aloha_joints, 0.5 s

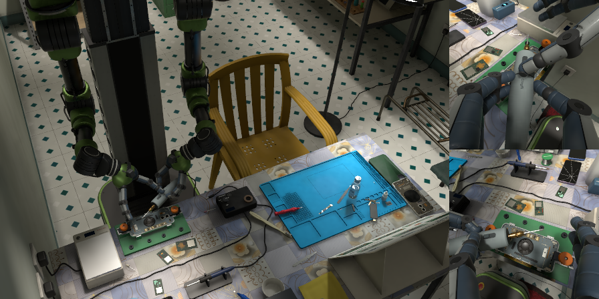R joints 8 -19 122 58 -89 45, 455 -123 131, 68 31 -66, 42 -91 0, 126, tips 0 -75 145, 12 74 146, -12 74 147. L joints -14 -12 110 62 -92 33, 418 -38 107, 45 -66 -60, -83 -56 -1, 25, tips 0 20 144, 12 -21 146, -12 -24 146. Torso joints 584. Base. Camera 1450 -313 1398, -63 31 -72, 42 91 1
[-0.240, -0.211, 1.919, 1.089, -1.608, 0.572, 0.20, 0.000, 0.020, 0.144, 0.012, -0.021, 0.146, -0.012, -0.024, 0.146, 0.139, -0.336, 2.133, 1.015, -1.552, 0.791, 1.00, 0.000, -0.075, 0.145, 0.012, 0.074, 0.146, -0.012, 0.074, 0.147, 0.584, 0.000, 0.000, 0.000]

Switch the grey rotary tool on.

[-0.240, -0.211, 1.920, 1.088, -1.608, 0.573, 0.08, 0.000, -0.008, 0.132, 0.012, 0.006, 0.133, -0.012, 0.004, 0.134, 0.173, -0.317, 2.113, 1.022, -1.579, 0.773, 1.00, 0.000, -0.075, 0.145, 0.012, 0.075, 0.147, -0.012, 0.075, 0.147, 0.584, 0.000, 0.000, 0.000]
